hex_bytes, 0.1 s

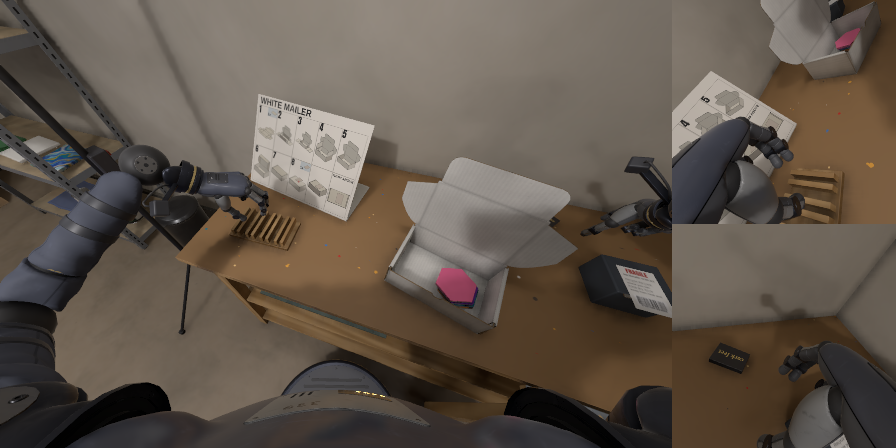R 643 432 333, -8 97 24, 91 -4 42, 70, tips 15 4 124, 24 89 125, 6 89 125, -10 40 66, -22 39 59. L -211 429 372, 20 98 6, -93 21 -31, 37, tips 15 -21 125, 24 -73 125, 6 -73 125, -10 -40 66, -22 -39 59. Base. Head 1 52. Camera 585, 0 79 62, 100 0 0

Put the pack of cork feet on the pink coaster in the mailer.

81481C81580080080044F8008008008008008008008008008008008008008008008008008008008008009F3800800800800800800800800800800800800800800800800800800800800
